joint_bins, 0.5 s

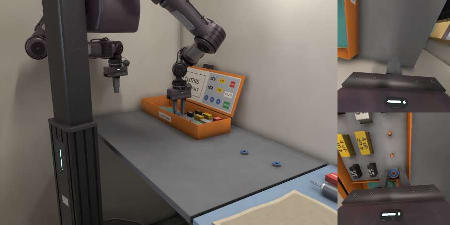R joints 46 23 -82 79 -69 -37 60, 404 -64 864, 0 0 -100, -97 25 0, 29. L joints -38 13 -15 130 38 -91 67, 254 221 952, 0 0 -100, -100 9 0, 0. Torso joints 913. Base. Camera -625 -993 1278, 69 67 -29, 70 -72 1

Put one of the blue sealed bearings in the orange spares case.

129 128 129 126 126 129 128 44 128 128 128 128 128 128 129 8 128 128 128 128
